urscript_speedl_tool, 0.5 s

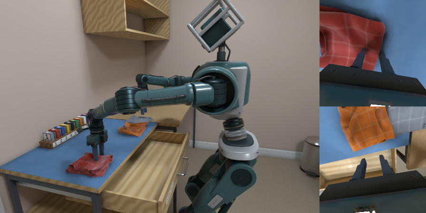R -108 369 1195, 2 100 1, 29 -1 96, 37. L -310 489 864, -1 100 -6, 27 6 96, 40. Base. Camera 1303, -1 27 96, 100 2 0

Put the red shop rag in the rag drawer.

speedl(in_tool([0.000, 0.000, 0.000, 0.00, 0.00, 0.00]), a=5) # right
rq_move(168) # right
speedl(in_tool([0.001, -0.004, 0.003, 0.00, 0.00, 0.00]), a=5) # left
rq_move(171) # left
set_base([0.000, 0.000, 0.000])
